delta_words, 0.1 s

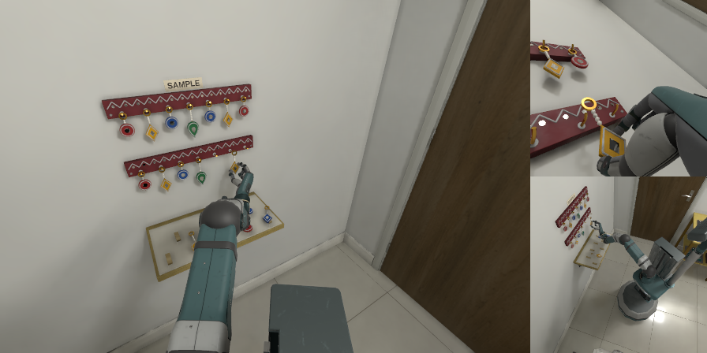R -126 503 880, -55 -21 81, 77 -51 39, 18, tips 14 23 124, 15 68 125, 7 45 62. Base. Head -86 32. Camera 1511, 0 53 85, 100 0 0

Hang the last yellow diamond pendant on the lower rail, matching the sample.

R left 5 down 3 away 9 tipaway 0 close 15t501514497i502487496m500500500 B500500500 E501500
